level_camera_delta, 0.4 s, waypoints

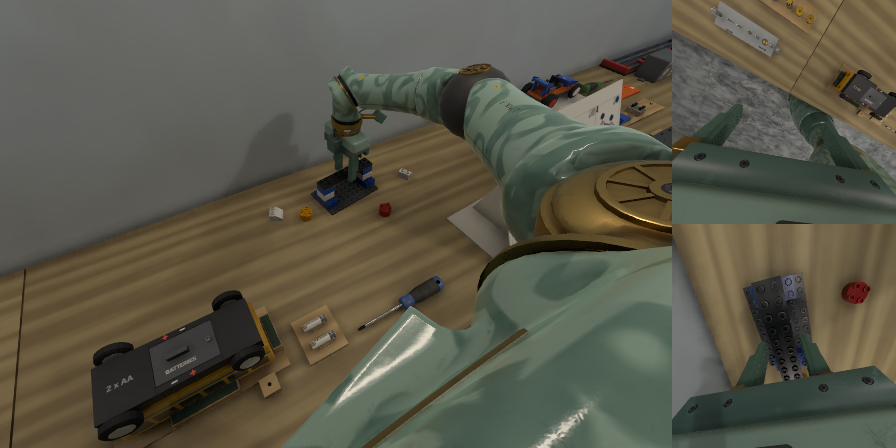R 24 525 617, 0 100 0, 61 0 -79, 44. L -488 174 -118, 0 100 0, 71 0 71, 110. Base. Head -45 50. Camera 602, 0 77 64, 100 0 0

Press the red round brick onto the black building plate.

R502465499500501500500 L500500500 B500500500
